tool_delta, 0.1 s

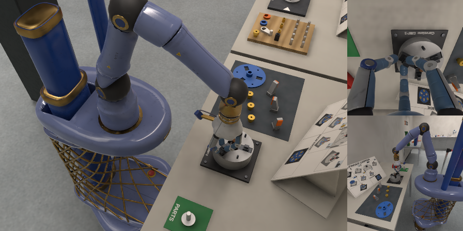R 145 866 559, 0 100 0, 81 0 59, 17, tips 0 -25 146, 11 4 147, -11 3 147. Base. Camera 1817, -1 78 62, 100 2 0

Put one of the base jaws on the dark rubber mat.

R511517467500500511485t500500500i484497492m516496491 B500500500
